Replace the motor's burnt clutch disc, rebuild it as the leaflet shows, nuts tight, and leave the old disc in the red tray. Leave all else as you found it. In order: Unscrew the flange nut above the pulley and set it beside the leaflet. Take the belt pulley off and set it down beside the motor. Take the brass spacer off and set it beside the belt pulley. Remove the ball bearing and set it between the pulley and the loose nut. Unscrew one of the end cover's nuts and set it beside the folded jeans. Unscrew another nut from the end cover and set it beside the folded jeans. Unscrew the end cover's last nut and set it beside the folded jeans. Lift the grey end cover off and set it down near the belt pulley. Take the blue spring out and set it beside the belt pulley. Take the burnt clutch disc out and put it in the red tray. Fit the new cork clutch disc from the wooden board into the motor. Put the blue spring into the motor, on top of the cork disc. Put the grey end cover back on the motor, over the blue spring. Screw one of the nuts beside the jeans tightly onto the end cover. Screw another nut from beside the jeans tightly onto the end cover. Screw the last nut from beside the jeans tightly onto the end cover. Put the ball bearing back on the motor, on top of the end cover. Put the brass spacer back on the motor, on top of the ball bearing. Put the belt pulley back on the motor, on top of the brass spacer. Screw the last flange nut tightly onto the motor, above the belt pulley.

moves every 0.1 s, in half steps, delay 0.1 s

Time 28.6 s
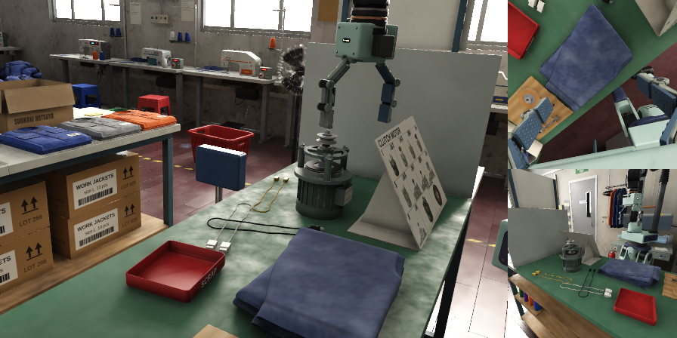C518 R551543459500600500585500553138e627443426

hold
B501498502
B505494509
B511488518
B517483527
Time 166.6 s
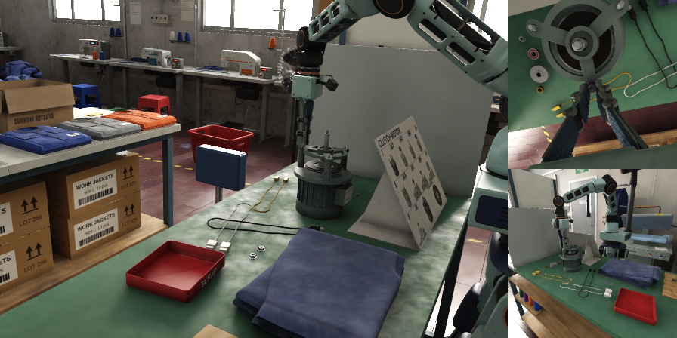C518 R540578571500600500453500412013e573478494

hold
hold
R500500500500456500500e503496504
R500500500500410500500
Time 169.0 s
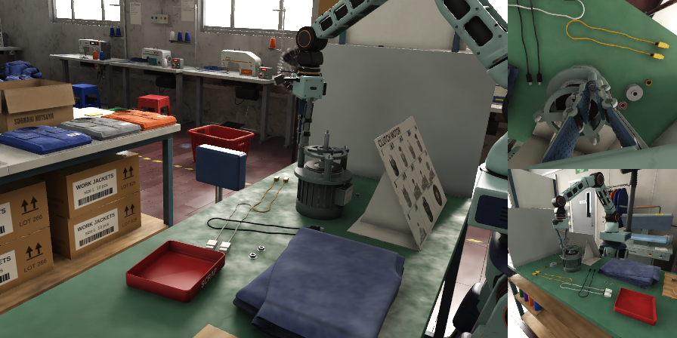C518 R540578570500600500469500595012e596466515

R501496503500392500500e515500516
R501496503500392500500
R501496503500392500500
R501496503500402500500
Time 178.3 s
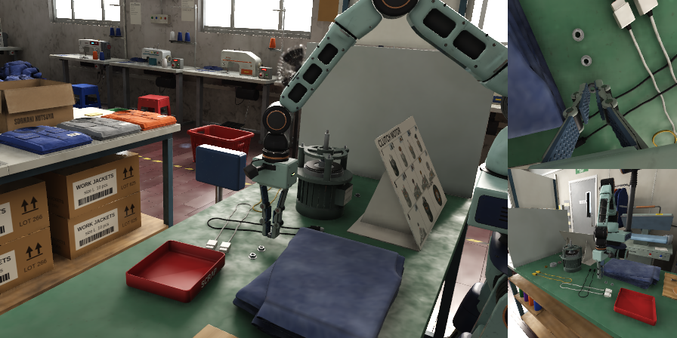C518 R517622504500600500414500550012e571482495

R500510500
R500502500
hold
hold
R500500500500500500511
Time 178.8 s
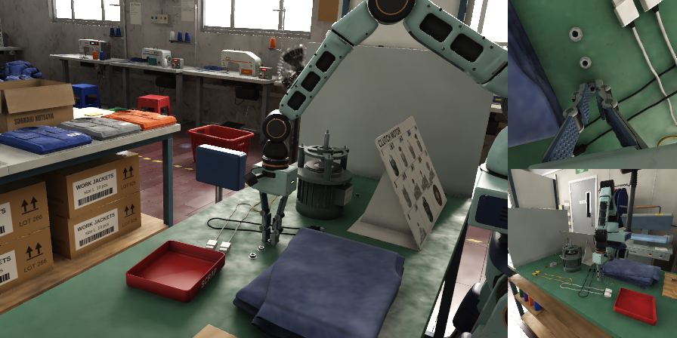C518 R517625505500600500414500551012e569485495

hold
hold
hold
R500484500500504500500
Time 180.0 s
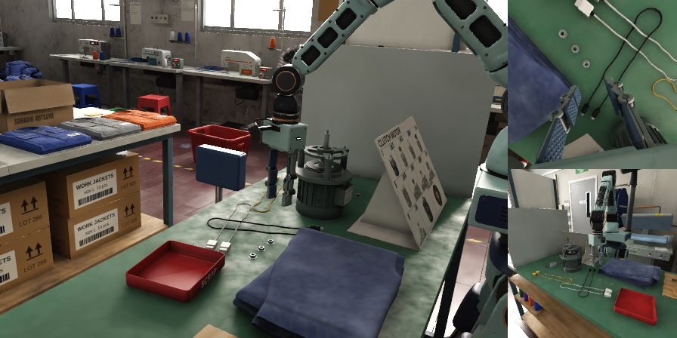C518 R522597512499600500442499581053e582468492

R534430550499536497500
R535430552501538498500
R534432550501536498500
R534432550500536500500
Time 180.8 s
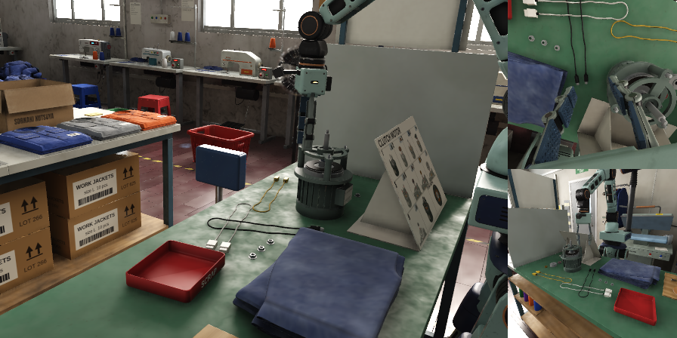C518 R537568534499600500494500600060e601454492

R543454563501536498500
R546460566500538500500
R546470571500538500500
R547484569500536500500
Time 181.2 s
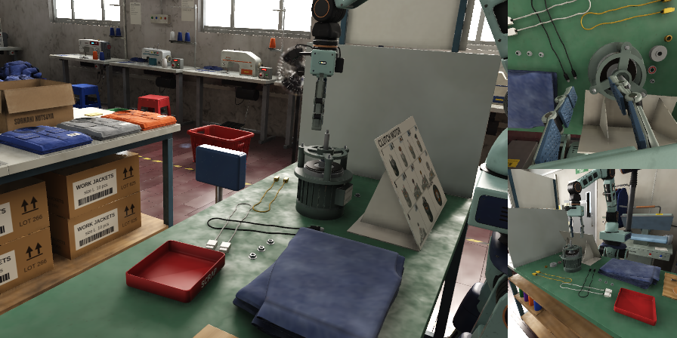C518 R547558548499600500522500597060e607451494

R544498566501536498500
R536512550501534498500
R518528527500526500500
R506530510500516500500
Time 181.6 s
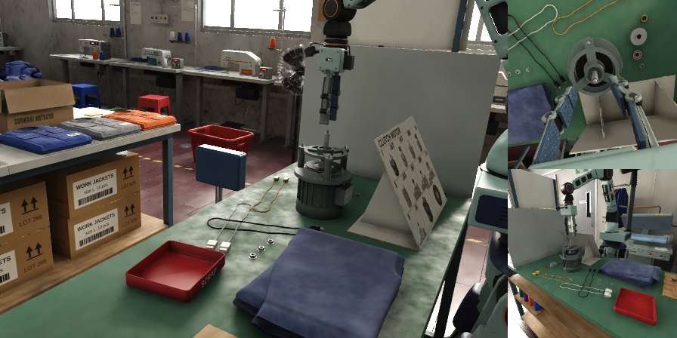C518 R556558561500600500547500588060e607452498

hold
hold
hold
R500500500
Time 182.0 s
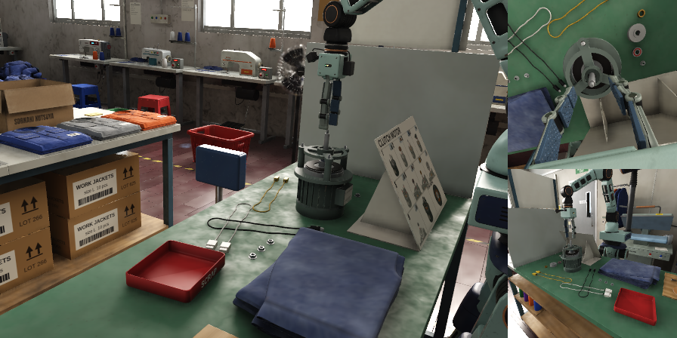C518 R556561561500600500551500586060e606453499

R500516500
R498542499500502500500
R497562501
R498568499
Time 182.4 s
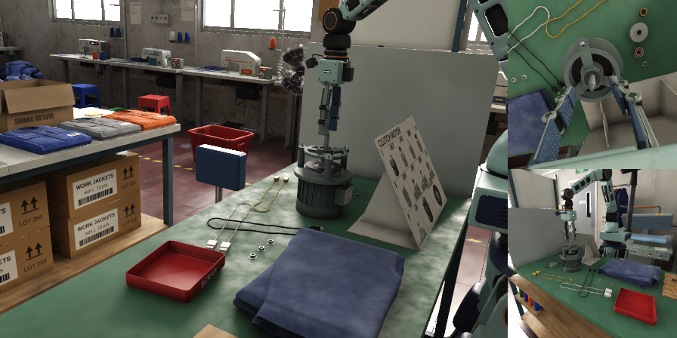C518 R556567561500600500551500586060e604454500

R498554499
R500536500e480512504
R500520500
R500508500
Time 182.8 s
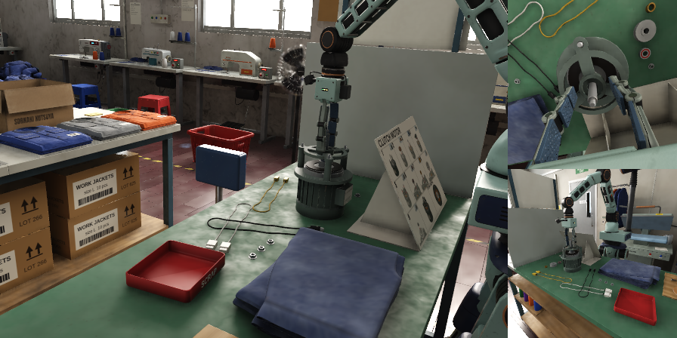C518 R556578561500600500552500586060e600457503

hold
hold
R500500500500500500460
R500500500500500500460
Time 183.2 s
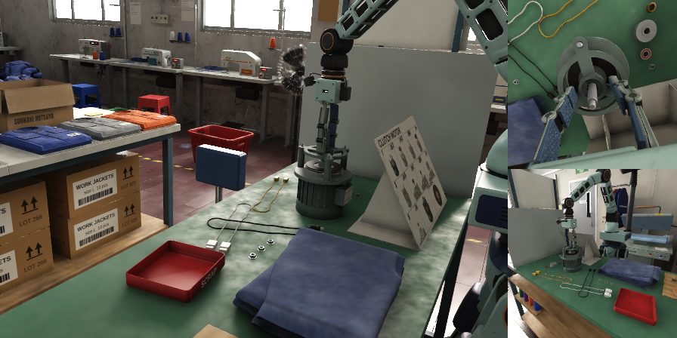C518 R556578561500600500551500586060e599458503

R500500500500500500460
R500500500500500500460
R500500500500500500490
R500500500500500500490
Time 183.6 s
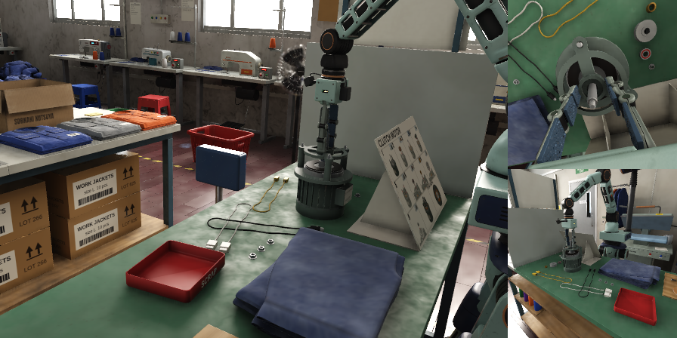C518 R556578561500600500551500586047e599458503

R500500500500500500490
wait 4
R500480500
R500458500
R500440500
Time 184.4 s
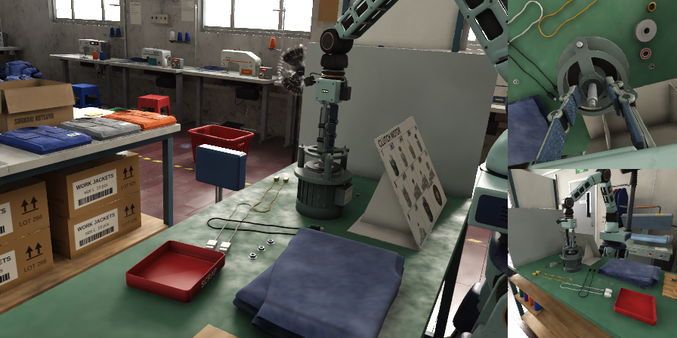C518 R556577561500600500551500586047e599457502

R500434500
R500432500
R503432504
R512426517
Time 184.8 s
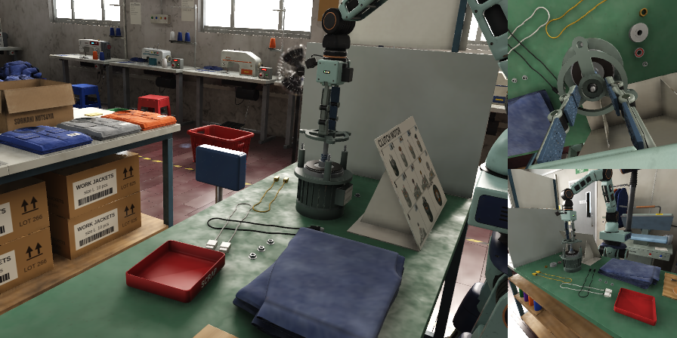C518 R555564561500600500551500586047e604454499

R522418537
R535422557
R544430570
R546436575
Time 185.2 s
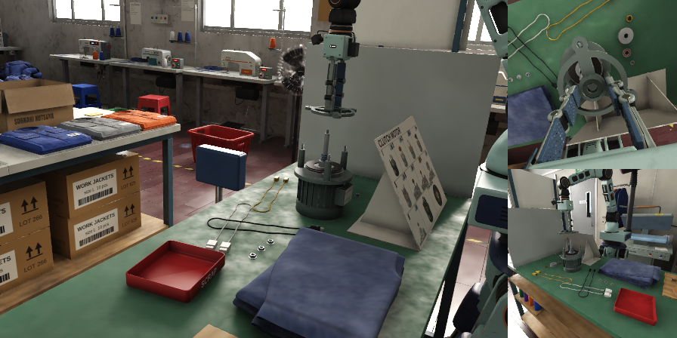C518 R560547568500600500551500586047e609451500

R545436577
R544436574
R545438573
R544436574
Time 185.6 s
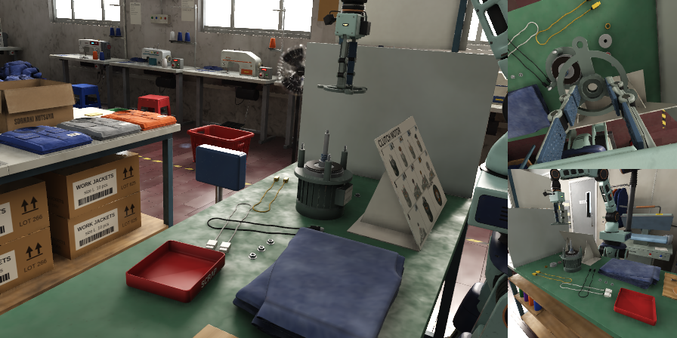C518 R570534585500600499551501586047e611453507

R544436574
R544436574
R545436573
R541442566502502501500
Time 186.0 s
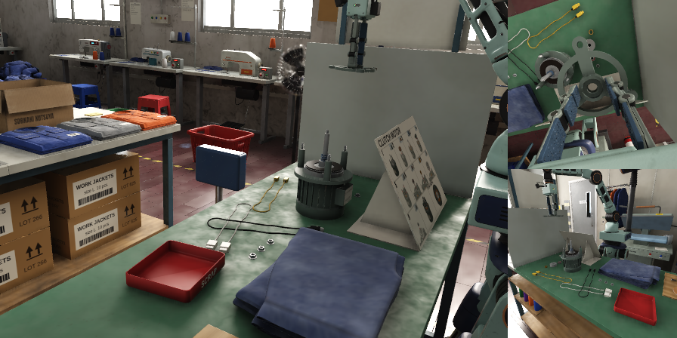C518 R580520601500600499551501586047e611459519

R535448561
R529454554
R521468539
R513482519501500498500e518568564
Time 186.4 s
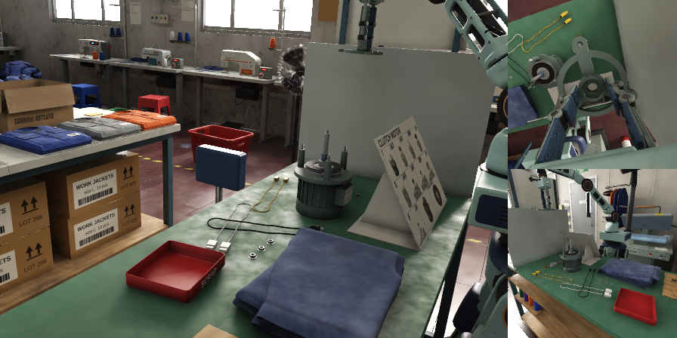C518 R588509614500600500552500586047e614472537

R505490507e514544536
R504494502502500501500e507514512
hold
hold
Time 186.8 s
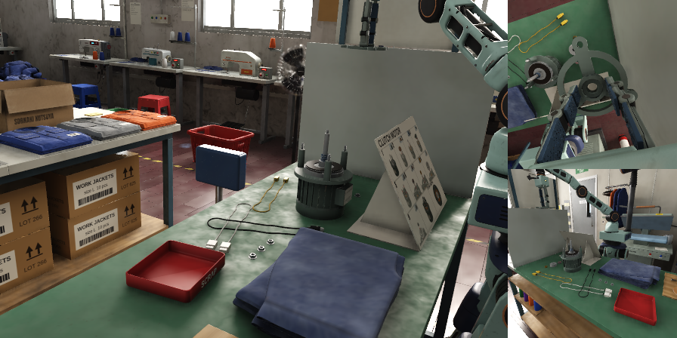C518 R590507617500600500552500586047e616481546

hold
hold
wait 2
R500516500
R501534503
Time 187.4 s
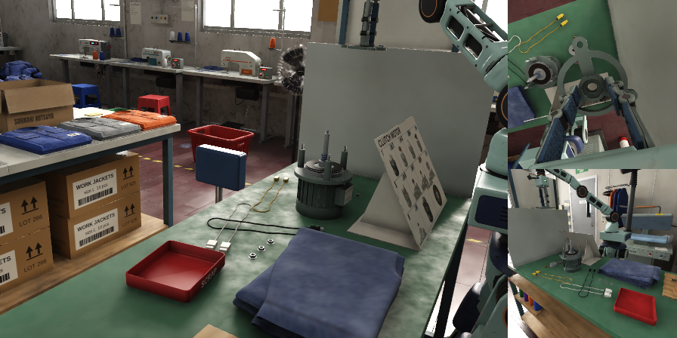C518 R590506617500600500552500586047e616481546

R502540501500500500500
R504554506
R505580507e497470470
R505598507
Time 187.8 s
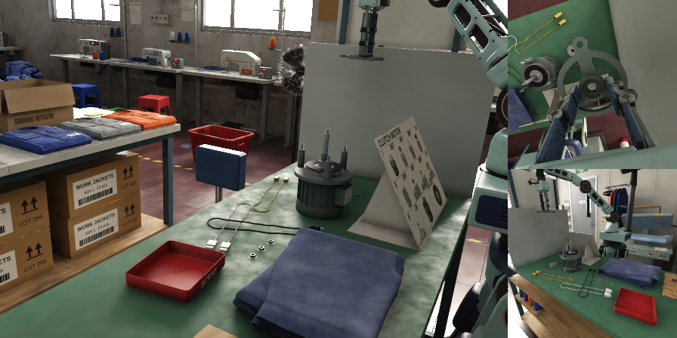C518 R590516618500600500552500586047e617471538

R504600506
R505602509
R505598509
R505600507
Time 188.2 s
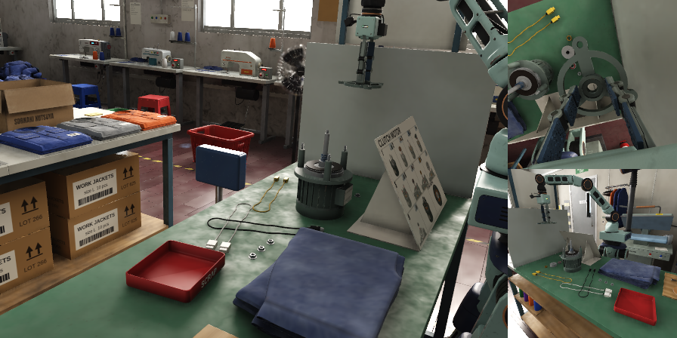C518 R591538620500600500552500586047e616469535

R505600509
R505600509
R505600509
R505598507
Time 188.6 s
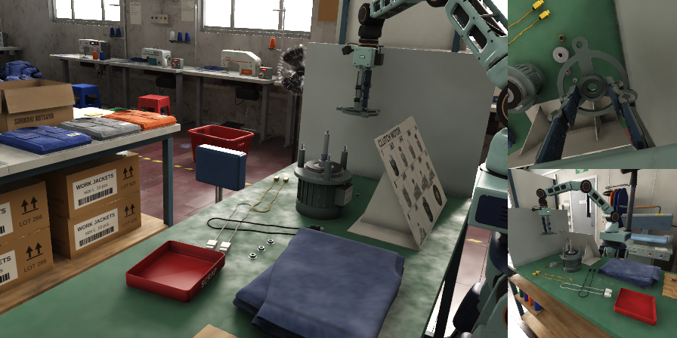C518 R592561622500600500552500586047e615473538

R505600509
R506600510
R506602510
R506600510500500500500
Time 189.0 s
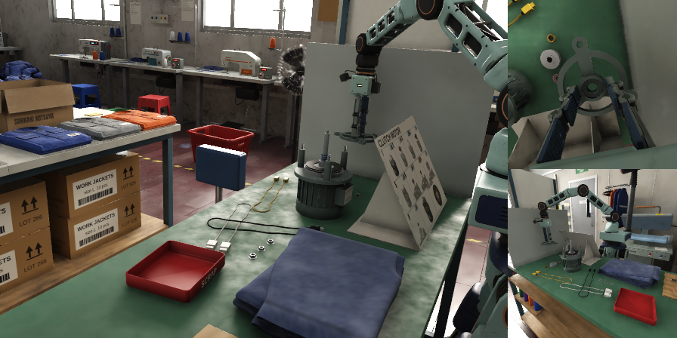C518 R593584624500600500552500585047e613481544

R505598509
R503598508
R504598506
R505584504
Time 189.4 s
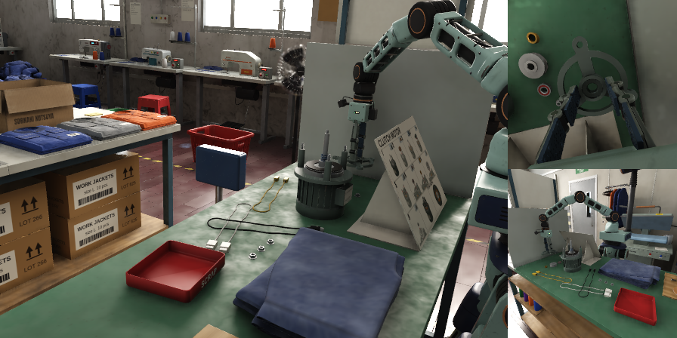C518 R595606626500600499552500586047e612492551

R503562504
R500540500
R498524499
R500510500
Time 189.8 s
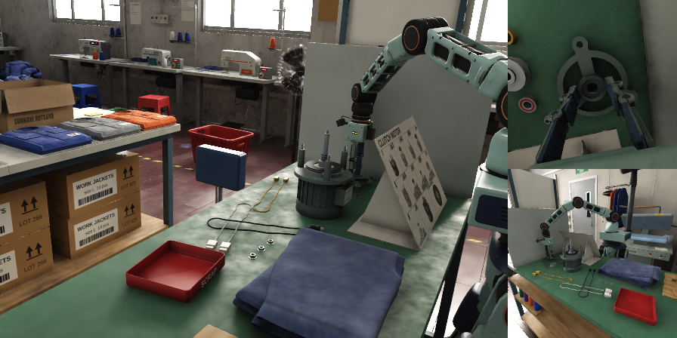C518 R595621626500600500552500585047e612502555

hold
hold
R500498500
R500498500500500500513
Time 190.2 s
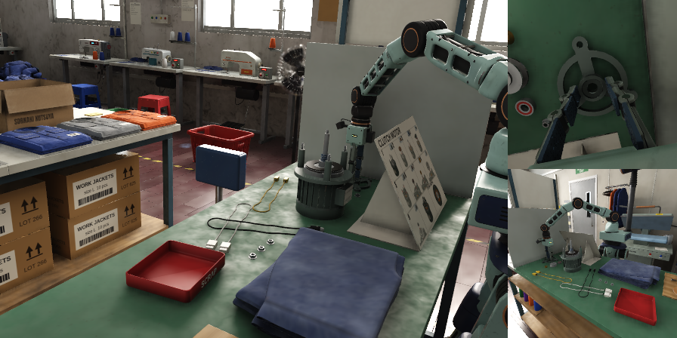C518 R595623626500600500552500585047e611503555

R500500500
hold
hold
hold
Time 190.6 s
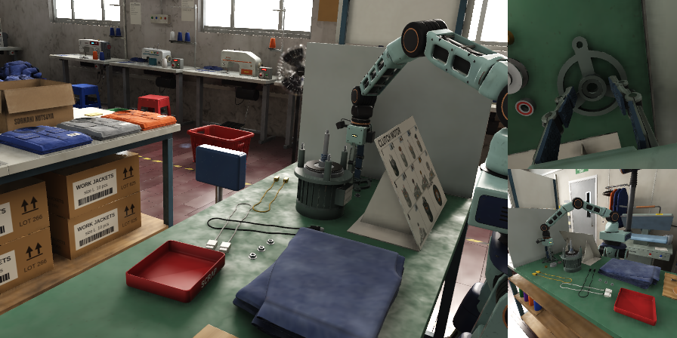C518 R595623626500600500552500585060e612503555

R500480500
R500446500500500500476
R494418488
R483406470e490430462
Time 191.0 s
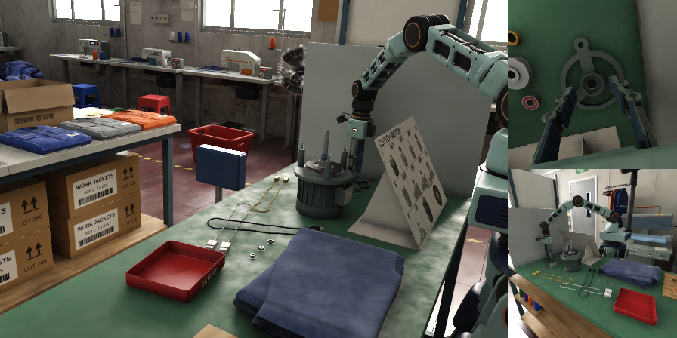C518 R595615626500600500552500585059e612499554

R472408453e484424450
R463414438e484424446
R460420432e487426440
R459422429e489434439
